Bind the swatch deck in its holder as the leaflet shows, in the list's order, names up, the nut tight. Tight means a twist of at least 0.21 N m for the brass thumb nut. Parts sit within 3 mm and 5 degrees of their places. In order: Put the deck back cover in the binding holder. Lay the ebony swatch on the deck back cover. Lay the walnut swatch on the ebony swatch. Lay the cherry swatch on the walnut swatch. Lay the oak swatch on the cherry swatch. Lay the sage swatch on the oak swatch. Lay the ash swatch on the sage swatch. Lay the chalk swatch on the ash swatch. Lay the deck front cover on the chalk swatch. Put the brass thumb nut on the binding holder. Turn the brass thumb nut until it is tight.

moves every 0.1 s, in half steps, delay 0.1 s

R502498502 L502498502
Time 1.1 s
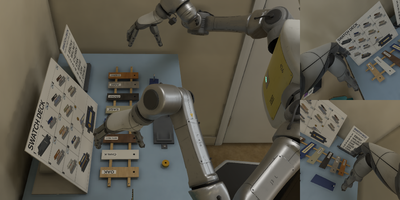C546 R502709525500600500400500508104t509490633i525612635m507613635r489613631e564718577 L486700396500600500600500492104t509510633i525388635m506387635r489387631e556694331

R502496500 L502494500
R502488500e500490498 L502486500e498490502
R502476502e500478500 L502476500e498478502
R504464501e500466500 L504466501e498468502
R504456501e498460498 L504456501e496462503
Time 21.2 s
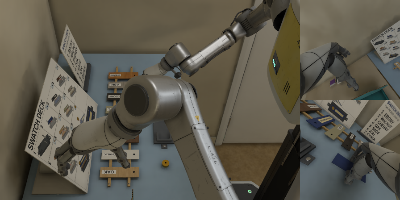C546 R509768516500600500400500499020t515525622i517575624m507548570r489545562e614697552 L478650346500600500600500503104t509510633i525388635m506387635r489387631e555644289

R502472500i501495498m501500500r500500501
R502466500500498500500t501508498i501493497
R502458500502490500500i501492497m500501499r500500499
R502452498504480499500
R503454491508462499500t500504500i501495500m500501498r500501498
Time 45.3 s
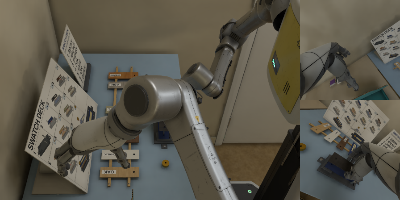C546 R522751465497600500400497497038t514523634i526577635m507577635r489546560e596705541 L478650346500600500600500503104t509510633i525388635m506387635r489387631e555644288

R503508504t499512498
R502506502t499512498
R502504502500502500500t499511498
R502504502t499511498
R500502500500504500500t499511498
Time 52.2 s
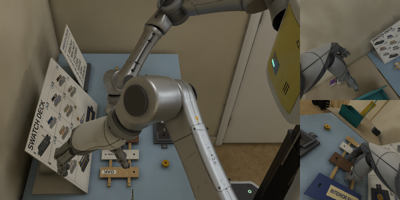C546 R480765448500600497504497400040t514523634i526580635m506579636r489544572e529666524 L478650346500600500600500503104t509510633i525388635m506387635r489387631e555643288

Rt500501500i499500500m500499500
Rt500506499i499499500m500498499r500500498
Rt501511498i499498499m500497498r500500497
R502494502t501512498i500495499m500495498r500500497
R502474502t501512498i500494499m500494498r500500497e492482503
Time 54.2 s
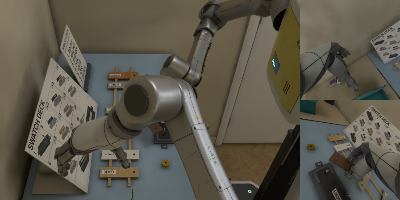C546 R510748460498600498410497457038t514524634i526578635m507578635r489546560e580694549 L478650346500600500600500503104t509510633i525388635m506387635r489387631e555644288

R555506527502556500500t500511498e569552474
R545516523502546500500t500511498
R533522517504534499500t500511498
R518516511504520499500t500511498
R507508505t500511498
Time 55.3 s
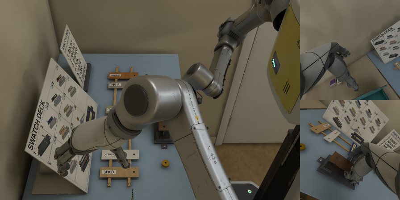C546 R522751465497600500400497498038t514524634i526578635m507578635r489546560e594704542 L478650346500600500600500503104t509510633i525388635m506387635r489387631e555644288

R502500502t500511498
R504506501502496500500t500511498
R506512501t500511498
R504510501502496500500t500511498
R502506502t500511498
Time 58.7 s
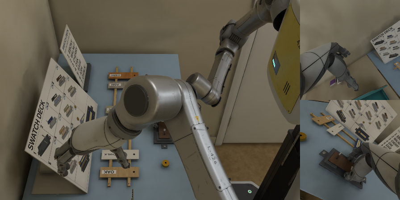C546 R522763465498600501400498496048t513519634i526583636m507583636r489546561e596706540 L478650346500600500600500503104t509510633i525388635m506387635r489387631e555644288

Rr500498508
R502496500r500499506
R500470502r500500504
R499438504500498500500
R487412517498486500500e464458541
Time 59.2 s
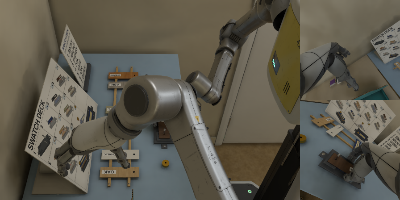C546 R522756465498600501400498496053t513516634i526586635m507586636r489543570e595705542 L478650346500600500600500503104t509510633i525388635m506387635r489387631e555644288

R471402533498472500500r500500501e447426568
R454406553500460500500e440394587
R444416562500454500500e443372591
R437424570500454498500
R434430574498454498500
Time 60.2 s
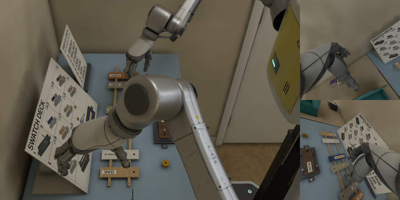C546 R493720499499600499431499427053t513516634i526586635m507586636r489543571e573640573 L478650346500600500600500503104t509510633i525388635m506387635r489387631e555644288

R448516588500460500500
R456538585500460500500e469518483
R463560581500458500500e470568477
R471578578500454500500
R473584578500452500500
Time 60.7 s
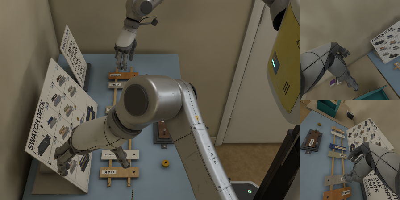C546 R482733522498600498464497407053t513516634i526586635m507586636r489543571e565644568 L478650346500600500600500503104t509510633i525388635m506387635r489387631e555643288

R474586575500454500500
R475586569502454500500
R482584558504460499500
R490570534504470499500
R499552516504482497500
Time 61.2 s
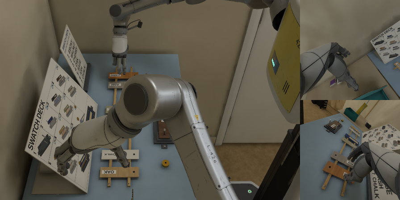C546 R476755539499600496500496400053t513516634i526586635m507586636r489543571e548664549 L478650346500600500600500503104t509510633i525388635m506387635r489387631e555643288

R503524506
R504506501504498499500
hold
hold
hold
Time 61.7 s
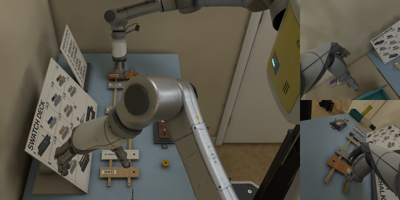C546 R476758539500600497504497400053t513516634i526586635m507586636r489543571e544667544 L479650346500600500600500503104t509510633i525388635m506387635r489387631e555643288

hold
R505496495
hold
hold
hold
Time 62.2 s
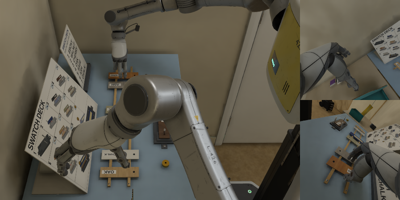C546 R477758539500600497504497400053t513516634i526586635m507586636r489543571e545666545 L478650346500600500600500503104t509510633i525388635m506387635r489387631e555643288

hold
R502512500t500501500i500499500m500498500
R502526502t500503500i500498500
R502530500t500508500i499496500m500496499r500500498
R504526497t500502500i500497500m500497500r500500501
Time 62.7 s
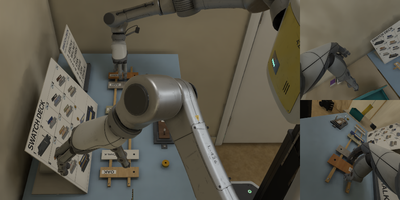C546 R476763540500600497504497400048t513519634i526584636m507584635r489543571e541669538 L478650346500600500600500503104t509510633i525388635m506387635r489387631e555643288

R507514495t501504500i500495500m500495500r500500501
Rt501503500i500495500m500495500r500500501
Ri500495500m500495500
Rt501504500i500496500m500496500
Rt500503499i500499499m500499499
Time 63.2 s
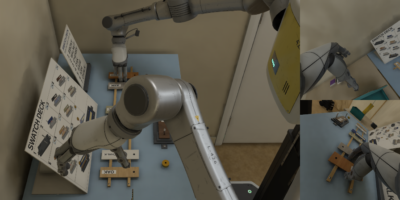C546 R477765539500600497504497400039t514522634i526578636m507578636r489543572e539671535 L478650346500600500600500503104t509510633i525388635m506387635r489387631e555643288

Rt500508498i499497499m500497498r500500497
R506494497t501512498i499496499m500496498
Rt501511498i499495499r500500497
Rt500510498i500494499m500495499r500500497
Rt500510498m499494499r500500497
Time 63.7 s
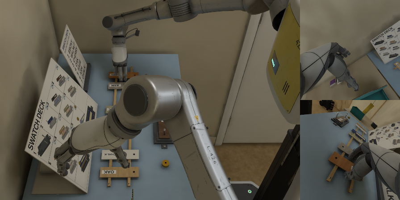C546 R476765540500600497504497400038t514524634i525578635m507578635r489543568e539670536 L478650346500600500600500503104t509510633i525388635m506387635r489387631e555643288

Rt500510498r500500497
Rt500510498r500501497
R506482497t500511498r500501497
R506460497t500511498r500501497e525474552
R512438488t500511498r500501497e539458574
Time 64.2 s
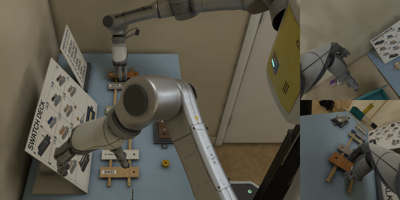C546 R476762539500600498504498400038t514524634i526577635m506577635r489545563e543668542 L478650346500600500600500503104t509510633i525388635m506387635r489387631e555644288

R525426469t500511498
R541430446t500511498r500501498
R556452423t500511498r500501499
R560474411498510500500t500511498e547470547
R558486411498530500500t500511498r500501500e546470543
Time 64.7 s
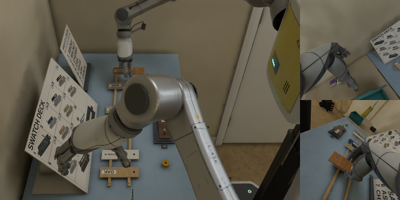C546 R486748524500600498501498400038t514524634i526577635m506577635r489546560e558656561 L479650346500600500600500503104t509510633i525388635m506387635r489387631e555644288

R555492419498548500500t500511498
R554496426498556500500t500511498
R549496431498556502500t500511498
R542496438496548503500t500511498
R538496441496542501500t500511498e539528512
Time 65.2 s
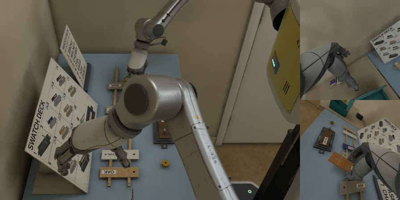C546 R498747505499600499457499410038t514524634i526577635m506577635r489547560e568648569 L478650346500600500600500503104t509510633i525388635m506387635r489387631e555644288

R542500436496542501500t500511498e572590506
R545500431496548503500t500511498e596632494
R547498433499556504500t499511498e601646472
R549498431501560504500t499511498e593646451
R549500429501560504500t499511498e581642431
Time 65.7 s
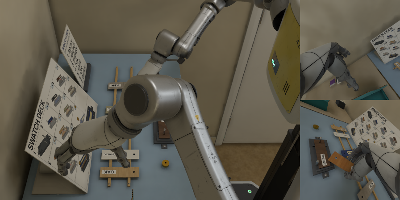C546 R509747487499600498422498438038t514524634i526577635m506577635r489547560e590678564 L479649346500600500600500503104t509510633i525388635m506387635r489387631e555643288

R546500427500560502500t499511498e570638413
R546502427500560502500t499511498e561628394
R546504427502560502500t499511498
R544508436502554502500t499511498
R534514450502542502500t499511498
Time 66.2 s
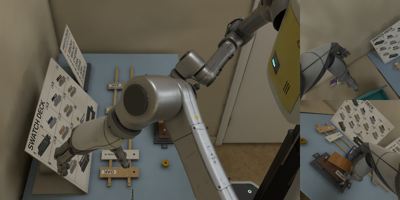C546 R520748469497600499401497486038t514524634i526577635m506577635r489547560e606709538 L478650346500600500600500503104t509510633i525388635m506387635r489387631e555644289

R523518468502526500500t499511498
Rt499511498m501495498
Rt499511498
Rt499511498
Rt499511498m500495499
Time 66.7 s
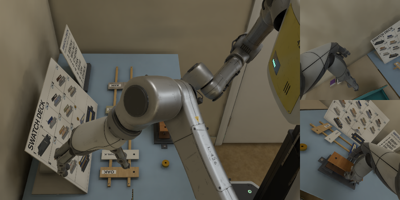C546 R522750464498600500400498497038t514523634i526577635m508577635r489547560e609714529 L478650346500600500600500503104t509510633i525388635m506387635r489387631e555644289

Rt499511498
Rt499511498
Rt499511498
Rt499511498
Rt499511498
Rt499511498
R501502504t499511498
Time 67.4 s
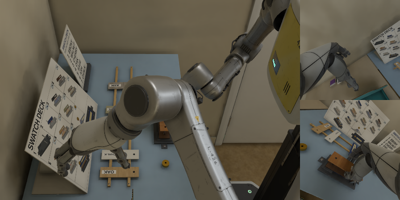C546 R522750464498600500400498497038t514524634i526577635m508578635r489547560e609714529 L478650346500600500600500503104t509510633i525388635m506387635r489387631e555644288

R499504504t499511498m499495499
Rt499511498
Rt499511498
Rt499511498
R502498502t499511498
R503500504t499511498
R503506504t499511498
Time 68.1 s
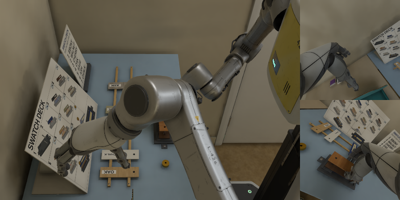C546 R522751465498600500400498497038t514524634i526577635m507578635r489547560e609714530 L478650346500600500600500503104t509510633i525388635m506387635r489387631e555644288

R503510504t499511498
R503508504t499511498
R500506502t499511498
R500504502t499511498
R500502502500502502500t499511498
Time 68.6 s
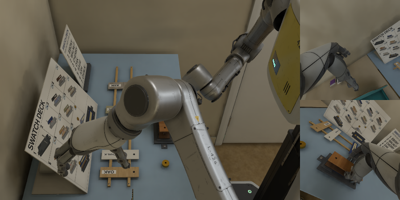C546 R522753465498600500400498497038t514524634i526577635m507578635r489547560e610714530 L478650346500600500600500503104t509510633i525388635m506387635r489387631e555644288

R500502502500504502500t499511498
R502502500t499511498
R502504500t499511498
R504504499500498500500t499511498
R504504501t499511498
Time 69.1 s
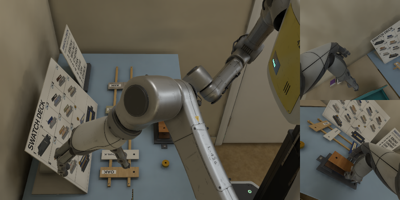C546 R522754465497600500400497499038t514524634i526577635m507578635r489547560e610714529 L478650346500600500600500503104t509510633i525388635m506387635r489387631e555644288

R502506502t499511498
R500506502t499511498
R500508502t499511498
R502514502t499511498
R502520502t499511498
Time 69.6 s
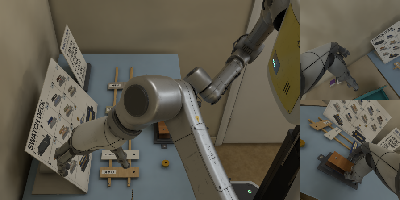C546 R522756465497600500400497498038t514524634i526577635m507578635r489547560e611714529 L478650346500600500600500503104t509510633i525388635m506387635r489387631e555644288

R502522502t499511498
R502520502t499511498
R502514500t499511498
R502508500498500500500t499511498
Rt499511498
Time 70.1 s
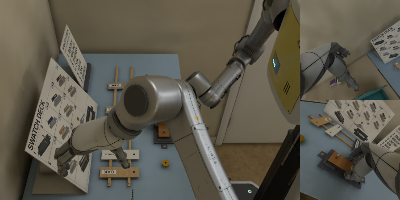C546 R522761465497600500400497498038t514524634i526577635m507578635r489547560e612715528 L478650346500600500600500503104t509510633i525388635m506387635r489387631e555644288

Rt499511498
Rt499510498m500494498
Rt499510498
Rt499507499i499497500m500496499
Rt500502500i500499500m500499500
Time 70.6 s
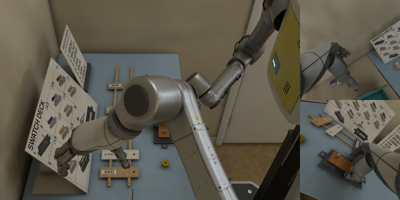C546 R522762465497600500400497498038t514523634i526577635m507577635r489547560e612715528 L478650346500600500600500503104t509510633i525388635m506387635r489387631e555644288

R502498502t500499500i500501500m500501500
Rm500501500
Rt500499500i500501500m500501500
Ri500501500m500501500
Rt499497500i500504500m500504500
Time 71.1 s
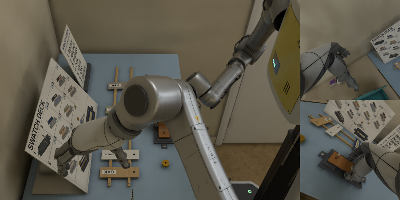C546 R522762465497600500400497498041t514521634i526579635m507579635r489547560e612715528 L478650346500600500600500503104t509510633i525388635m506387635r489387631e555644288

Rt499494500i500506500m500507500r500498504
Rt499495500r500499505
Ri500503500r500499506
R500494500r500499506e489498506
R500468500r500499505
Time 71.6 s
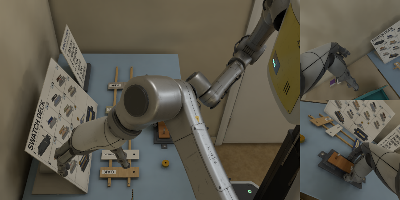C546 R522761465497600500400497498053t513516634i526585635m507586635r489545567e612715528 L478650346500600500600500503104t509510633i525388635m506387635r489387631e555644288

R499440496500496500500r500499504
R486430478500478500500
R472436456502460500500
R459460438502448500500
R449486430500442498500
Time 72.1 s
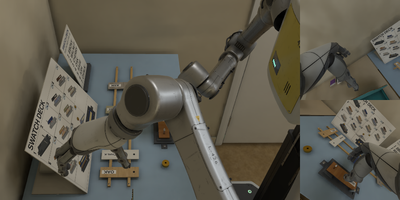C546 R516747457497600500404497473053t513516634i526585635m507586635r489544571e597711532 L478650346500600500600500503104t509510633i525388635m506387635r489387631e555644289

R446502424498440498500e383464506
R448504424498440500500
R448504424498440500500
R448504424498440500500
R448506424498442500500
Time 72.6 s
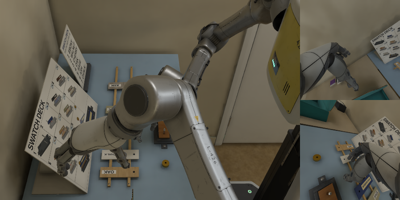C546 R501749437498600499432498427053t513516634i526585635m507586635r489544571e566701530 L478650346500600500600500503104t509510633i525388635m506387635r489387631e555644288

R448506424498442498500
R448506424498440498500
R446504424496440501500
R446508424496442501500
R449514430498444500500
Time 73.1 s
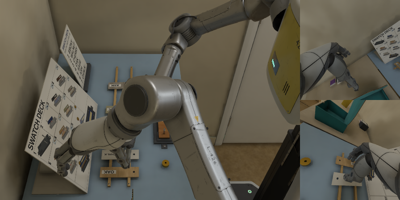C546 R487752417499600498479498402053t513516634i526585635m507586635r489544571e536684515 L478650346500600500600500503104t509510633i525388635m506387635r489387631e555644288

R465526449498456500500
R481532471498470500500
R494522491
R500504500500496500500
R501498504
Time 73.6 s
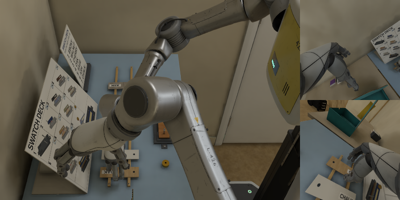C546 R481758409500600498503498400053t513516634i526585635m507586635r489544571e528679501 L478650346500600500600500503104t509510633i525388635m506387635r489387631e555643288

hold
hold
hold
hold
R504496501
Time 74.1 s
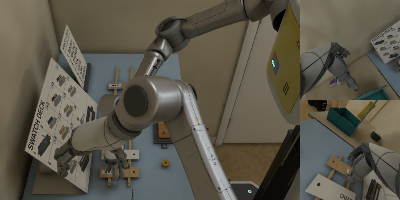C546 R481758409500600498503498400053t513516634i526585635m507586635r489544571e528679501 L478650346500600500600500503104t509510633i525388635m506387635r489387631e555644288

hold
hold
hold
R503514504
R503528504t500502500i500498500m500498500
R505532503t501505500i500495500m500495500
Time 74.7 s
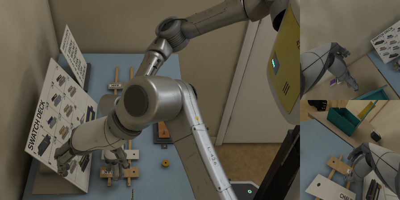C546 R481760409500600498503498400053t513516634i526585635m507586635r489544571e529680500 L478650346500600500600500503104t509510633i525388635m506387635r489387631e555644288

R505524503t501508500m500491500
R503514504t501504500i500495500m500495500
R502504502t501504500i500495500m500495500
Rt500499500i500495500m500499500
Rt500502500i499500500m500498500
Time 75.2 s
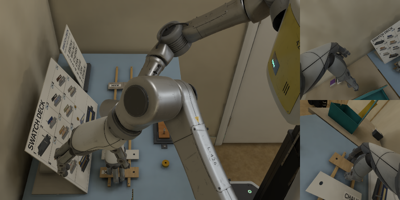C546 R481765409500600498503498400040t514522634i526578635m507578635r489544571e530682498 L478650346500600500600500503104t509510633i525388635m506387635r489387631e555644288

R503494504t500507499i499499500m499497499r500500498
R503476504t501513498i499497499m499495498r500500497
R505454505500506500500t501511498r500500497
R514438520500524500500t501511498i500494499m500493498r500500497
R527434540500544500500t500511498r500500497
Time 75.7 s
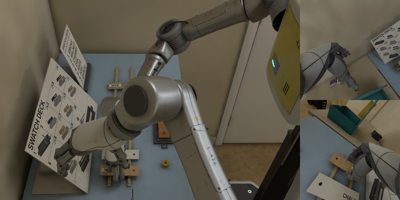C546 R482758410500600498499498400038t514524634i525578635m506578635r489544568e530680505 L478650346500600500600500503104t509510633i525388635m506387635r489387631e555644288

R545452559498554500500t500511498r500500497
R553474572498556500500t500511498r500501497e582558589
R558490577498558500500t500511498r500501497
R556494578500558500500t500511498m500494499r500501497
R556496578500558500500t500511498r500501497
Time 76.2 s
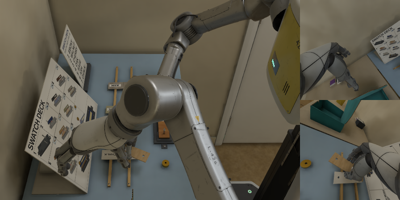C546 R494749426499600497452497412038t514523634i526577635m507577635r489545563e552693528 L478650346500600500600500503104t509510633i525388635m506387635r489387631e555644288

R554496578500558500500t500511498
R554498578502558500500t500511498r500501499
R556498580502558500500t500511498
R556498580502558502500t500511498
R556498580502558502500t500511498
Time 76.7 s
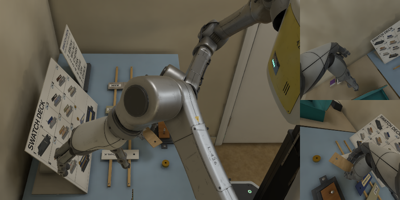C546 R508748446498600498414497449038t514523634i526577635m507577636r489546561e582706535 L478650346500600500600500503104t509510633i525388635m506387635r489387631e555644288

R556498578502558500500t500511498
R553502574502556500500t500511498
R542514558502546500500t500511498
R529522538502532500500t500511498e547512488
R516518520504516499500t499511498
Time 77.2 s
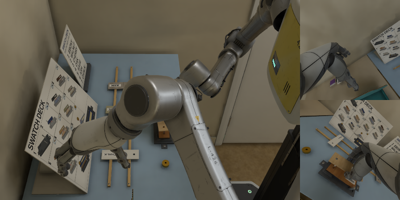C546 R521749463497600498400496493038t514523634i526577635m507577636r489546561e605712533 L479650346500600500600500503104t509510633i525388635m506387635r489387631e555644288

Rt499511498
R502502502t499511498
Rt499511498
Rt499511498
Rt499511498
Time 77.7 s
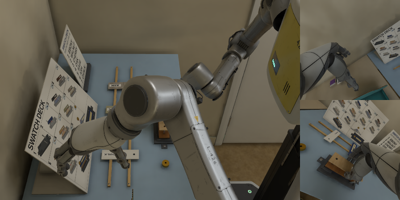C546 R522750465497600500400497497038t514523634i526577635m507577636r489546561e606712533 L478650346500600500600500503104t509510633i525388635m506387635r489387631e555644289

Rt499511498
Rt499511498
Rt499511498
Rt499511498
R502502500t499511498
R502508500t499511498
R502512500t499511498
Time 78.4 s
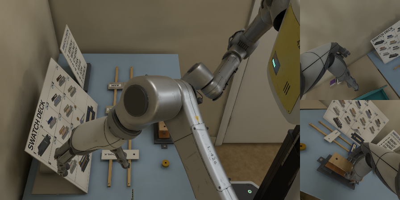C546 R522751465497600500400497497038t514523634i526577635m507577636r489546561e606712533 L478650346500600500600500503104t509510633i525388635m506387635r489387631e555644288

R502510500500498500500t499511498
R500504500t499511498
R500502502500500500500t499511498
R501502504500504500500t499511498
R500504502t499511498
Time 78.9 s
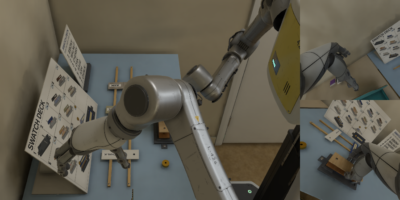C546 R522753465497600500400497497038t514523634i526577635m507577636r489546561e606712532 L478650346500600500600500503104t509510633i525388635m506387635r489387631e555644288

Rt499511498
R502502498t499511498
R504504499500498500500t499511498
R504506501t499511498
R503506504t498511498
